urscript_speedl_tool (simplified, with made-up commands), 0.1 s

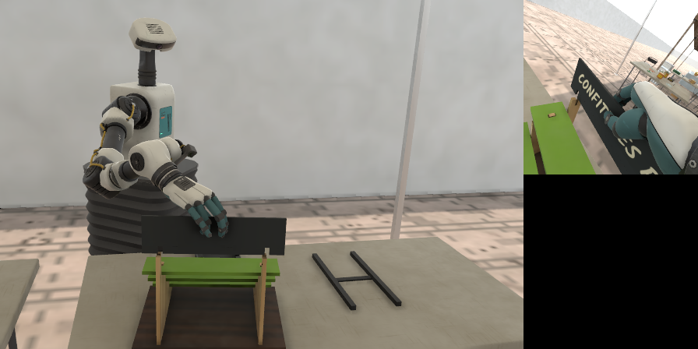R -88 436 1038, 41 91 -4, 66 -33 -67, 9, tips 21 56 118, 22 75 126, 4 85 125, -11 46 110, -28 87 109. Base. Camera 746, 1 28 96, 100 -5 0

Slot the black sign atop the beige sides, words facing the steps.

speedl(in_tool([-0.011, -0.004, 0.021, 0.00, 0.00, 0.00]), a=5)
rq_move(255)
set_thumb([0.000, 0.000, 0.000])
set_index([0.000, 0.000, 0.000])
set_middle([0.000, 0.000, 0.000])
set_ring([0.000, 0.000, 0.000])
set_little([0.000, 0.000, 0.000])
set_base([0.000, 0.000, 0.00])
